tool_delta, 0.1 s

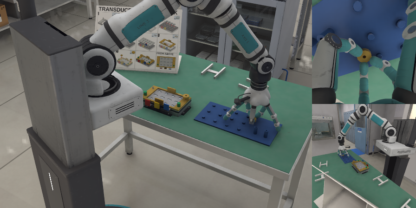R 371 900 1228, 0 100 0, 37 0 93, 21, tips 0 -19 133, 101 -32 139, 11 15 133, -11 15 133, -99 -32 139. Base. Camera 919, 0 56 83, 100 1 0

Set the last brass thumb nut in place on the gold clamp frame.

R505501481500500500485t500504498i497501502m498498498r502498498l505502504
